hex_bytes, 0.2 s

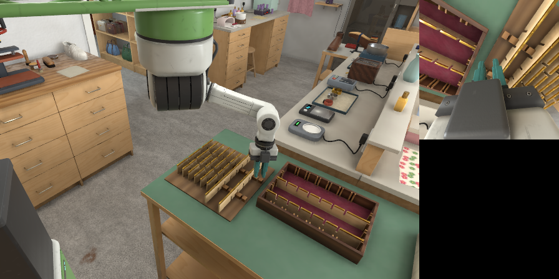R 220 686 737, 0 99 -12, -100 0 -2, 18. Base. Camera 1616, 3 59 81, 100 -4 0

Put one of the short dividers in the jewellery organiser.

70791E7E67DF7819B4CF5800800800
